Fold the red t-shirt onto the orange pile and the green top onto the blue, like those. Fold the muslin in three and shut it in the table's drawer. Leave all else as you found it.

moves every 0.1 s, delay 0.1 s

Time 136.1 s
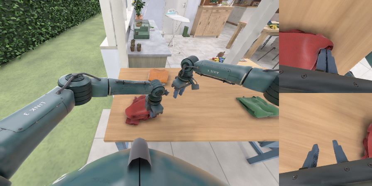C544 R561614361500600500414500449037e602545301 L519628337500600500539501408002e450553313 E500545

L499481500
L498481500
L498482500
L495484502499502500500e495488502
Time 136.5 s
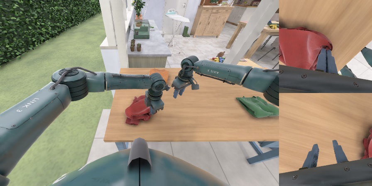C544 R561614361500600500414500449037e602545301 L518620337500600500539500408002e449549314 E500545

L492486505499503500500
L490488506500503500500
L490488505500503500500
L489487505500504500500
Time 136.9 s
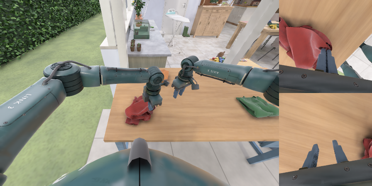C544 R561614361500600500414500449037e602545301 L515614338500600500535500406002e445545314 E500545

L489487506500503500500
L490488506500503500500
L490488506500503500500
L490488505500503500500
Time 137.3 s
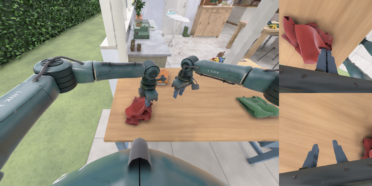C544 R561614361500600500414500449037e602545301 L510608341500600500531500405002e441542314 E500545

L490488505500504500500
L489491507500504500500
L487494508500504500500
L485495508500503500500
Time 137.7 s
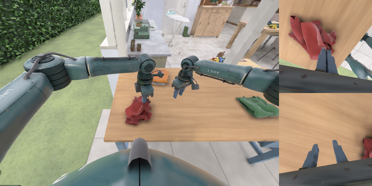C544 R561614361500600500414500449037e602545301 L506604344500600500525500403002e437540314 E500545

L485495508500504500500
L485496508500504500500
L486496508500504500500
L485495509500504500500
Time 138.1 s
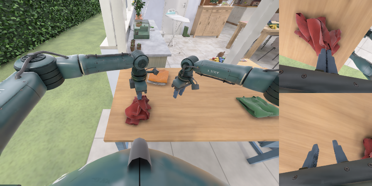C544 R561614361500600500414500449037e602545301 L499602347500600500520500402002e432539314 E500545

L485495509500504500500e491494499
L486495508500503500500
L487496507500503501500
L491498505
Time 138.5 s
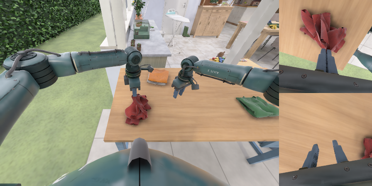C544 R561614361500600500414500449037e602545301 L493600351500600500515500401002e428538313 E500545

L497499502500501500500
L500500500
hold
hold
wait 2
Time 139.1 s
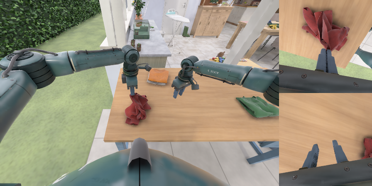C544 R561614361500600500414500449037e602545301 L491599351500600500513500401002e428538313 E500545

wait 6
R486505501499500502500
R473511503498500503500
R467514504498500504500
R467513504498500504500
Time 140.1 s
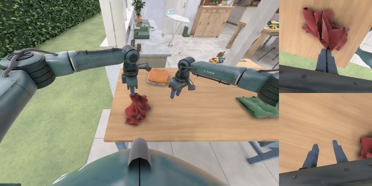C544 R553617362497600498414496449037e596548304 L491599351500600500513500401002e428538313 E500545

R468513504498500504500
R468513504498499504500
R468513503497499504500
R468512502498500504500
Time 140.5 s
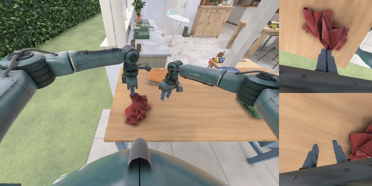C544 R539623364491599494415489449037e585552308 L491599351500600500513500401002e428538313 E500545

R472512496
R476511491500500501500
R478512487
R479511487
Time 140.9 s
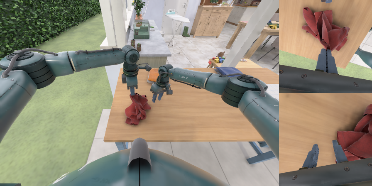C544 R527628362488599493415486449037e580556310 L491599351500600500513500401002e428538313 E500545

R484508490
R490504493
R492503495
R492503495
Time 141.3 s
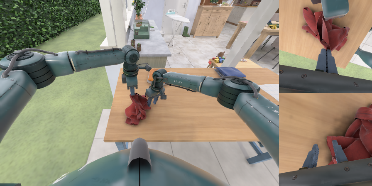C544 R521631358488599493415486449037e578557310 L491599351500600500513500401002e428538313 E500545

R492503495e497498501
R492503496
hold
R499501499
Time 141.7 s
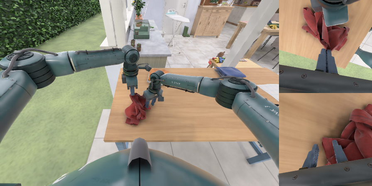C544 R518632356488599493415486449037e576557310 L491599351500600500513500401002e428538313 E500545

hold
R500500499
hold
hold
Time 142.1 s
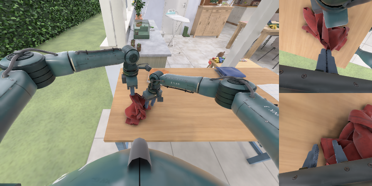C544 R518633355488599493415486449037e576557310 L491599351500600500513500401002e428538313 E500545

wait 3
R500503500
R500506500
R500508500
R500508500
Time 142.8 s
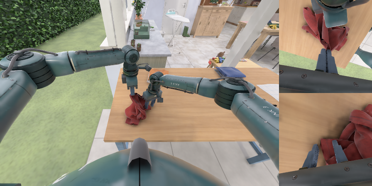C544 R518635355488599493415486449037e576558310 L491599351500600500513500401002e428538313 E500545

R500508500
R500507501
R500504500
hold
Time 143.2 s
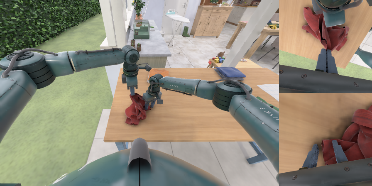C544 R518637356488599493415486449037e575560310 L491599351500600500513500401002e428538313 E500545

hold
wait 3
R499501500500500500494
R498501499500500500488
hold
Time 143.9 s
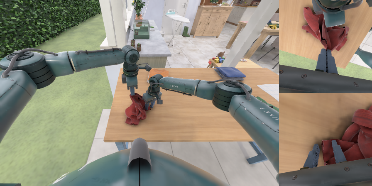C544 R517637355488599493415486449025e575560310 L491599351500600500513500401002e428538313 E500545

R498500499500500500493
R498500499
R498500499500500500494
hold
